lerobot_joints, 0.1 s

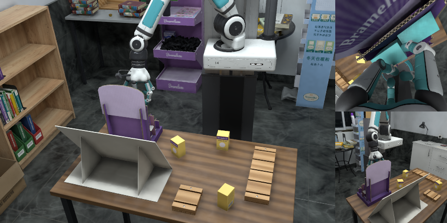R joints 59 24 122 31 26 101, 361 -381 220, 29 -3 -96, -95 11 -29, 31, tips 0 17 125, 45 -13 148, 16 22 108, -16 21 108, -45 -11 148. Torso joints 761. Base. Camera 1665 83 1035, -81 -21 -54, -21 98 -6
{"j1.pos": 58.6, "j2.pos": 23.8, "j3.pos": 122.3, "j4.pos": 31.2, "j5.pos": 26.5, "j6.pos": 101.1, "grip.pos": 20, "thumb_x.pos": 0.0, "thumb_y.pos": 16.6, "thumb_z.pos": 124.8, "index_x.pos": 45.1, "index_y.pos": -12.5, "index_z.pos": 147.6, "middle_x.pos": 15.8, "middle_y.pos": 21.9, "middle_z.pos": 108.5, "ring_x.pos": -15.9, "ring_y.pos": 21.5, "ring_z.pos": 108.0, "little_x.pos": -44.6, "little_y.pos": -11.5, "little_z.pos": 147.6, "t1.pos": 760.7, "forward.pos": 0.0, "left.pos": 0.0, "turn_left.pos": 0.0}

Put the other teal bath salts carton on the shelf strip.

{"j1.pos": 58.9, "j2.pos": 24.1, "j3.pos": 122.5, "j4.pos": 33.0, "j5.pos": 26.2, "j6.pos": 99.0, "grip.pos": 20, "thumb_x.pos": 0.0, "thumb_y.pos": 16.2, "thumb_z.pos": 124.4, "index_x.pos": 27.3, "index_y.pos": -11.2, "index_z.pos": 143.6, "middle_x.pos": 16.2, "middle_y.pos": 21.8, "middle_z.pos": 108.8, "ring_x.pos": -15.9, "ring_y.pos": 21.6, "ring_z.pos": 107.9, "little_x.pos": -27.3, "little_y.pos": -9.6, "little_z.pos": 143.8, "t1.pos": 760.8, "forward.pos": -0.1, "left.pos": -0.1, "turn_left.pos": 0.0}
